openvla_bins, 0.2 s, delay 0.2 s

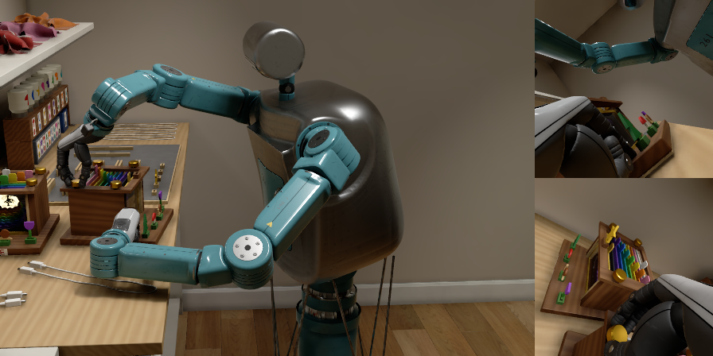R -428 6 1614, -1 96 30, -88 -15 45, 18, tips 16 31 124, 24 63 126, 6 65 125. L -299 133 1628, 0 38 93, 0 93 -38, 0, tips 21 -44 81, 17 -51 125, 6 -44 75. Base. Camera 638, 1 -96 -30

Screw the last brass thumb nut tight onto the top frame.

128 128 129 128 50 104 62 128 127 128 128 129 128 128 129 128 128 128 128 128 128 128 0 128 128 128 128 128 128 128 128 128 128 128 128
